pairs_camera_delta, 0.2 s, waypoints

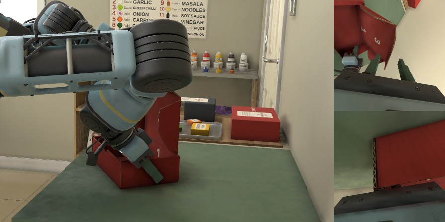R -27 150 1081, 55 72 43, -43 -21 88, 9. L -93 -109 1171, 83 56 -1, 56 -83 8, 50. Base. Camera 1192, 4 -98 -20

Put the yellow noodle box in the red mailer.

R: position x=+1 y=+8 z=+1 rotation rx=+0.7 ry=+0.4 rz=-1.6 grip=-2 | L: position x=-1 y=-1 z=+4 rotation rx=-1.0 ry=-1.4 rz=+0.6 grip=+6 | base forward=+0 left=+0 turn_left=+0.0
